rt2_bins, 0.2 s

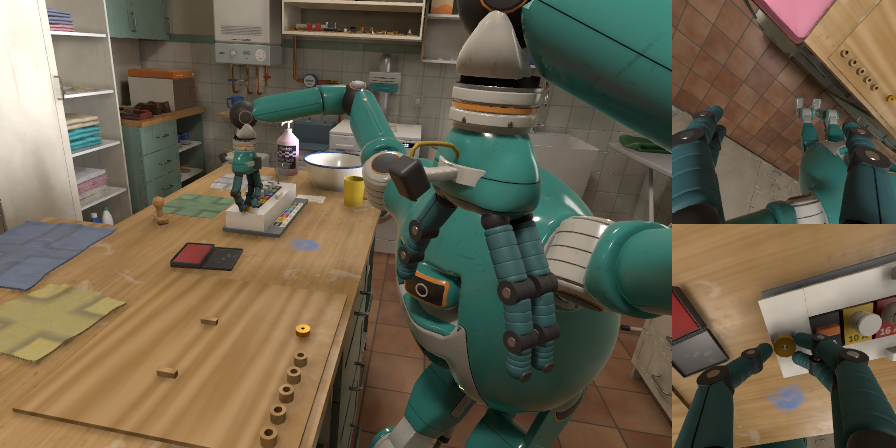R 297 -589 87, 0 0 -100, -76 -65 0, 22, tips 0 -21 146, 12 19 147, -12 16 146. L 369 295 292, 0 0 -100, 0 -100 0, 126, tips 0 75 145, 12 -74 147, -12 -74 147. Base. Camera 616 531 485, -44 -82 -36, -89 45 5

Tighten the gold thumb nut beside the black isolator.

0 128 128 131 128 128 215 204 128 128 128 128 128 128 128 129 128 128 128 128 128 128 128 0 128 128 128 128 128 128 128 128 128 128 128 128
